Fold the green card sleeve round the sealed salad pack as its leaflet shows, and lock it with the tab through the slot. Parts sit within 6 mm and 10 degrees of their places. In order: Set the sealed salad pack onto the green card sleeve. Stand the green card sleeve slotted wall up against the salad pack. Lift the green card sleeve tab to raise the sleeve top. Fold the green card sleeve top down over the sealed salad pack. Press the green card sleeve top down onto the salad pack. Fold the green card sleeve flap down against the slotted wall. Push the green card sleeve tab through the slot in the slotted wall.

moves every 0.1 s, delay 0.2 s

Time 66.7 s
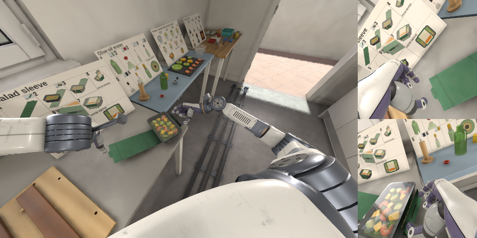C550 R495622348431555452443500582043t515508619i515587621m506544574r490540566l478539560e601604295 L425602299493600495558500418023t515480624i515427625m506457575r490460566l479461560e373525247

L497505497502500496500
hold
hold
hold
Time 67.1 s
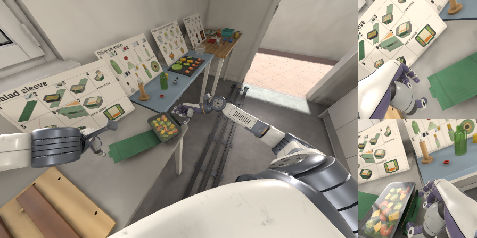C550 R495622348431555452443500582042t515509619i515587621m506544574r490540566l478539560e601604295 L424606298500600500558500418023t515480624i515427625m506457575r490460566l479461560e368529241

R500501500 L498515500502500497500e497508498
Rt499499500 L496530499505500494500
L496541498508500490500
R499501500 L497540499510500487500
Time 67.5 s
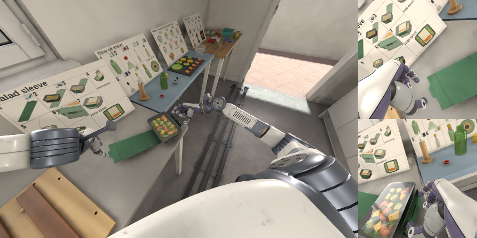C550 R495622348431555452443500582042t515509619i515587621m506544574r490540566l478539560e601604295 L423607298501600501557500418023t515480624i515427625m506457575r490460566l479461560e367531240

L501531500511500484500
Rt501499501 L504518502511500484500e487534467
L507499505510500486500e492524472
L510483507508500489500e496507483
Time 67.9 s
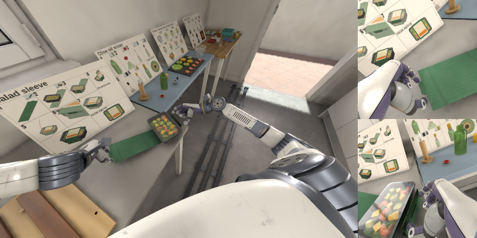C550 R495623348431555452443500582043t514508619i515587621m506544574r490540566l478539560e601604294 L423623298518597513557500418023t515480624i515427625m506457575r490460566l479461560e362545233

Rt501499500 L515469511505500493500e501490501
R501500501 L520460514503500496500e505480515
L525457518e510475528
L528457520e513472534
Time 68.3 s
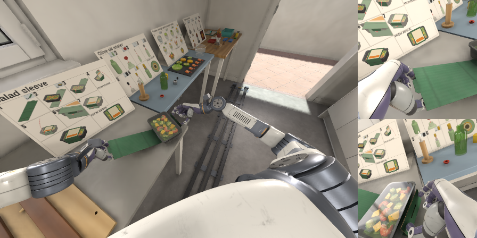C550 R495623348431555452443500582044t514507620i515587621m506544574r490540566l478539560e601604295 L428618301533591523557500418023t515480624i515427625m506457575r490460566l479461560e360549226

L531461523e520471541
L535466526e523473544
L538475529e529479548
L541483531e532485549
